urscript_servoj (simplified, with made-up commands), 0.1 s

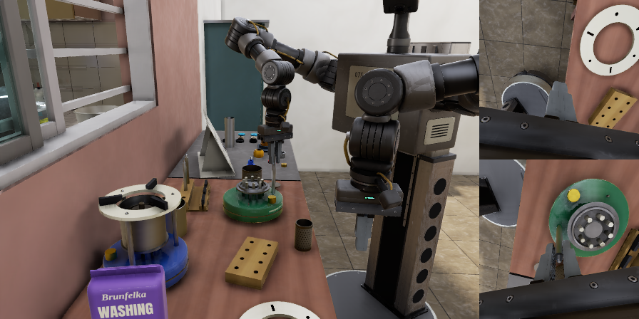R joints 115 19 -119 134 -59 4 -73, 384 -153 177, 0 0 -100, 100 4 0, 12. L joints 112 48 -120 106 -73 11 20, 499 371 181, -1 0 -100, 81 -59 0, 0. Torso joints 661. Base. Camera 956 795 542, -40 -86 -31, -91 42 0
right: servoj([2.0114, 0.3328, -2.0764, 2.3325, -1.0334, 0.0724, -1.2687])
right: rq_move(226)
left: servoj([1.9634, 0.8388, -2.0969, 1.8570, -1.2820, 0.1910, 0.3442])
left: rq_move(255)
set_torso([0.661])
set_base([0.000, 0.000, 0.0000])

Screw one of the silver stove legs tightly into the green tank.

right: servoj([2.0088, 0.3343, -2.0738, 2.3360, -1.0372, 0.0684, -0.7342])
right: rq_move(232)
left: servoj([1.9634, 0.8388, -2.0967, 1.8581, -1.2819, 0.1904, 0.3453])
set_base([0.000, 0.000, 0.0001])
